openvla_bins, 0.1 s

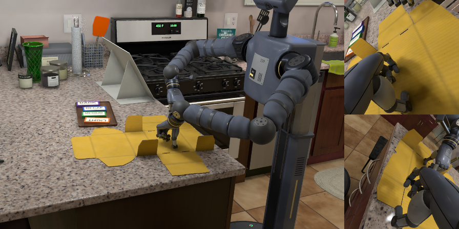R 31 18 1966, -4 97 25, 26 25 -93, 28, tips 16 17 107, 16 77 108, 6 43 74, -10 40 66, -21 39 59. L -10 125 1761, -8 93 35, 42 35 -84, 27, tips 16 -18 107, 16 -76 108, 6 -44 75, -10 -40 66, -22 -39 60. Base. Camera 735, 6 -93 -35

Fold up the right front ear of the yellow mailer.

128 136 130 128 128 128 76 128 128 128 128 128 128 128 128 128 128 128 128 128 128 128 128 128 128 128 128 128 89 128 128 128 128 128 128 128 128 128 128 128 128 128 128 128 128 128 128
